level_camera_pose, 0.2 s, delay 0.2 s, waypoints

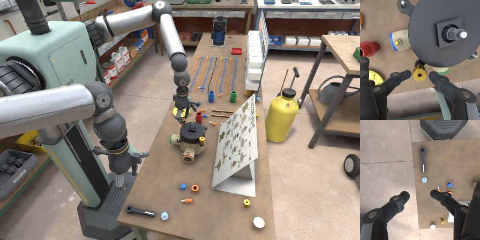R -188 566 373, 1 100 0, 22 0 98, 36, tips 0 -28 145, 23 99 133, 0 26 147, -23 101 131. L -15 697 818, -1 100 -1, -52 -1 -86, 30, tips 0 25 144, 23 -90 139, 0 -23 146, -23 -88 140. Base. Camera 857, -3 65 76, 100 5 0
R453641343501600500522500598036t500500500i500500500m500500500r500500500 L496674455499600499448499414030t500500500i500500500m500500500r500500500 B500500500

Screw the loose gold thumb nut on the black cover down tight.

Ri500504496m500501500r500502499 L496674454500600499533499406032t500501500i500489491m500499501r500487490
